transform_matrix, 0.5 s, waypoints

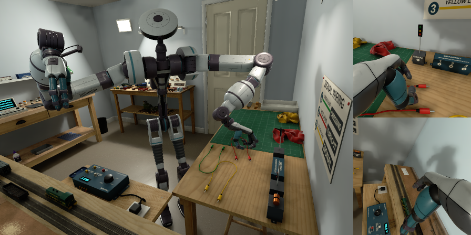R 504 -514 454, 0 0 -100, 100 0 0, 119, tips 21 -14 152, 30 130 154, 6 130 155. L 550 318 39, 46 -12 -88, -21 -98 2, 12, tips 24 -35 133, 26 -81 135, 8 -55 93. Base. Camera 1325 -326 616, -89 28 -35, 32 94 -8
right matrix: 0.000 1.000 0.000 0.504 1.000 0.000 -0.001 -0.514 -0.001 0.000 -1.000 0.454; gripper: 0.119; thumb: 0.021 -0.014 0.152; index: 0.030 0.130 0.154; middle: 0.006 0.130 0.155
left matrix: 0.864 -0.206 0.460 0.550 -0.171 -0.978 -0.117 0.318 0.474 0.022 -0.880 0.039; gripper: 0.012; thumb: 0.024 -0.035 0.133; index: 0.026 -0.081 0.135; middle: 0.008 -0.055 0.093
base: 0.000 0.000 0.000

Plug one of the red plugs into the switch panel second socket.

left matrix: 0.865 -0.200 0.461 0.580 -0.169 -0.980 -0.107 0.309 0.473 0.015 -0.881 0.024; index: 0.026 -0.082 0.135
